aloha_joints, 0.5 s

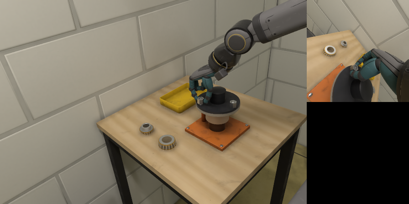R joints -4 -2 7 120 -5 26 7, 472 83 128, -1 -1 -100, 99 12 -1, 9, tips 14 24 104, 13 56 105, 5 37 54. Torso joints 449. Base. Camera 67 562 504, 69 -52 -51, -65 -75 -12
[-0.068, -0.030, 0.115, 2.089, -0.086, 0.452, 0.128, 0.12, 0.014, 0.024, 0.104, 0.013, 0.056, 0.105, 0.005, 0.037, 0.054, 0.449, 0.000, 0.000, 0.000]

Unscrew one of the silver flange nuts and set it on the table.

[-0.193, 0.173, 0.266, 1.854, -0.768, 1.099, 1.700, 0.12, 0.014, 0.024, 0.104, 0.013, 0.056, 0.105, 0.005, 0.037, 0.054, 0.449, 0.000, 0.000, 0.000]
